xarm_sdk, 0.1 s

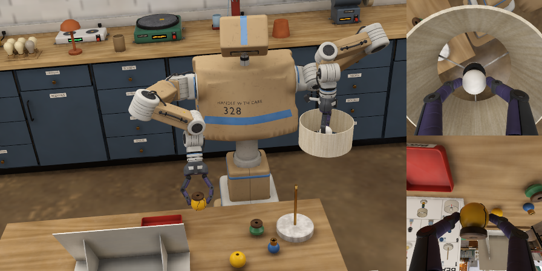R 402 -225 151, 57 1 -83, 0 100 1, 51, tips 0 -34 146, 0 34 146. L 265 275 332, 0 -1 -100, -91 42 0, 40, tips 0 29 146, 0 -28 147. Base. Camera 1934 -184 1328, -86 0 -51, 4 100 -7
right.set_servo_cartesian([402.4, -225.2, 150.7, 179.5, 34.4, 180.0])
right.set_gripper_position(344)
right.move_thumb(0.0, -34.0, 146.0)
right.move_index(0.0, 33.7, 146.3)
left.set_servo_cartesian([265.0, 275.1, 331.7, -179.8, -0.2, -114.8])
left.set_gripper_position(273)
left.move_thumb(0.0, 29.0, 146.0)
left.move_index(0.0, -28.1, 146.6)
base.move(0.0, 0.0, 0.0)

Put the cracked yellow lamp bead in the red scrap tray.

right.set_servo_cartesian([398.6, -268.1, 137.3, 180.1, 34.3, 170.8])
right.set_gripper_position(246)
right.move_thumb(0.0, -19.8, 143.1)
right.move_index(0.0, 13.0, 141.5)
left.set_servo_cartesian([264.9, 275.0, 332.4, -179.7, -0.2, -114.8])
left.set_gripper_position(171)
left.move_thumb(0.0, 12.5, 141.6)
left.move_index(0.0, -0.5, 136.6)
base.move(0.1, 0.2, 0.0)
